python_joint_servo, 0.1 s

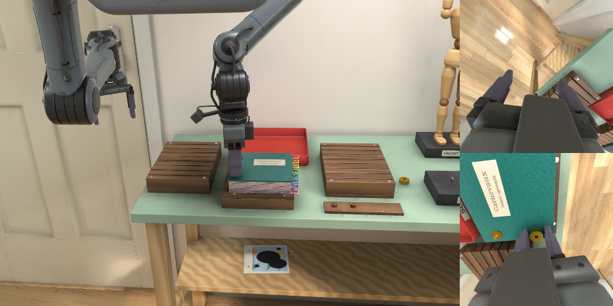R joints 73 2 -133 108 -52 -29 -84, 218 -39 89, 0 -1 -100, -99 -11 0, 34. L joints -2 3 8 103 16 -102 7, 410 333 147, 0 0 -100, 50 -87 0, 94. Torso joints 532. Base. Camera -773 -166 599, 90 13 -43, 12 -99 -4
right.servo_j([1.270, 0.031, -2.325, 1.877, -0.914, -0.504, -1.458])
right.gripper.move(0.034)
left.servo_j([-0.038, 0.048, 0.136, 1.798, 0.274, -1.773, 0.121])
left.gripper.move(0.094)
torso.move(0.532)
base.move(0.000, 0.000, 0.000)

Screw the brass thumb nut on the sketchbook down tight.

right.servo_j([1.284, 0.023, -2.336, 1.885, -0.902, -0.496, -1.964])
left.servo_j([-0.038, 0.050, 0.135, 1.802, 0.274, -1.778, 0.122])
torso.move(0.530)
